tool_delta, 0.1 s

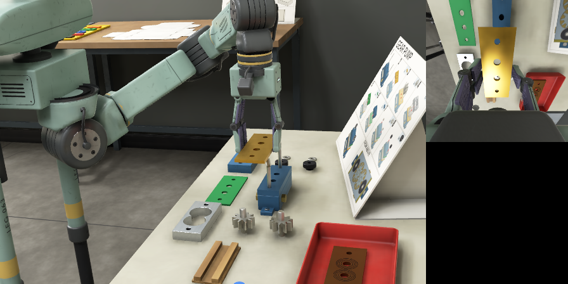R 59 395 1093, 0 100 -1, 95 0 -31, 56. Base. Camera 1406, -2 34 94, 100 7 0

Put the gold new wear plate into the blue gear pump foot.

R551507502500501500490 B500500500
